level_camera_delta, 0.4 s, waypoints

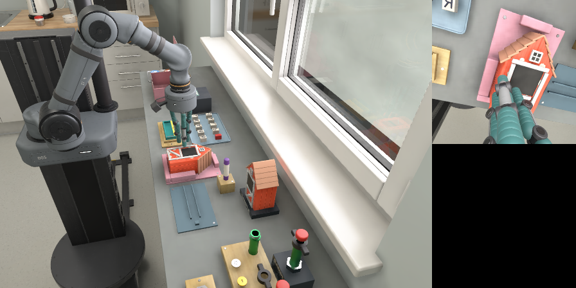R -108 632 899, 0 100 0, 96 0 -28, 19. Camera 1557, 1 58 81, 100 -1 0

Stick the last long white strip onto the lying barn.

R473461484500500486536
